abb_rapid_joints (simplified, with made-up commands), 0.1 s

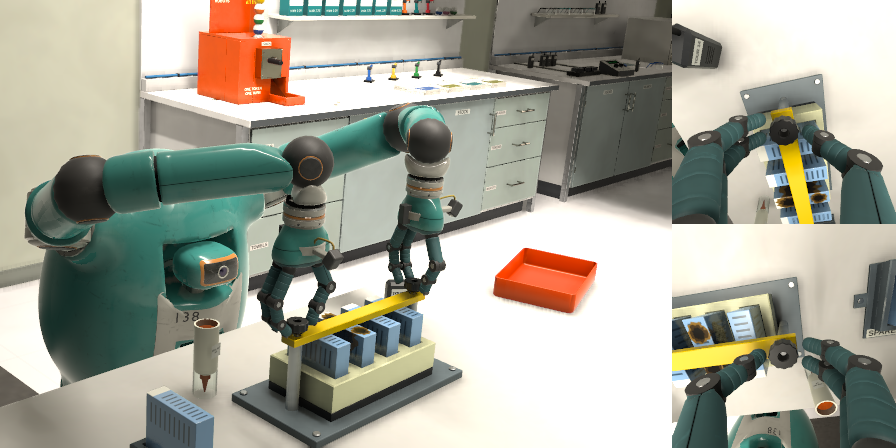R joints 119 52 -81 78 -67 99 -32, 512 -131 156, 0 0 -100, -9 -100 0, 39, tips 0 -28 145, 12 28 146, -12 28 147. L joints 123 54 -89 79 -63 94 36, 511 142 157, 0 -1 -100, 97 -25 1, 39, tips 0 29 145, 12 -28 147, -12 -27 146. Torso joints 472. Base. Camera 1349 -989 676, -64 71 -30, 72 69 7
T_ROB_R: MoveAbsJ [118.6,52.1,-81.1,77.7,-67.5,98.7,-32.4], v10, fine, tool0;
T_ROB_R: g_MoveTo 38.9;
T_ROB_R: Set_thumb [0.0,-28.2,145.0];
T_ROB_R: Set_index [11.5,28.0,146.2];
T_ROB_R: Set_middle [-11.5,27.5,146.9];
T_ROB_L: MoveAbsJ [123.1,54.3,-89.0,79.2,-63.2,94.4,35.7], v10, fine, tool0;
T_ROB_L: g_MoveTo 39.1;
T_ROB_L: Set_thumb [0.0,28.6,145.4];
T_ROB_L: Set_index [11.5,-27.8,146.7];
T_ROB_L: Set_middle [-11.5,-27.3,146.3];
Set_torso [472.5];
Set_base [0.0,0.0,0.0];

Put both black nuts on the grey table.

T_ROB_R: MoveAbsJ [120.0,52.3,-83.6,77.6,-65.8,97.5,-6.2], v100, fine, tool0;
T_ROB_R: g_MoveTo 39.3;
T_ROB_R: Set_thumb [0.0,-28.7,145.4];
T_ROB_R: Set_index [11.5,28.7,146.1];
T_ROB_R: Set_middle [-11.5,28.0,146.5];
T_ROB_L: MoveAbsJ [121.5,54.1,-86.5,78.8,-64.5,95.8,9.2], v100, fine, tool0;
T_ROB_L: Set_thumb [0.0,28.7,145.3];
T_ROB_L: Set_index [11.5,-28.3,146.6];
T_ROB_L: Set_middle [-11.5,-26.6,146.2];
Set_base [0.1,0.0,0.0];
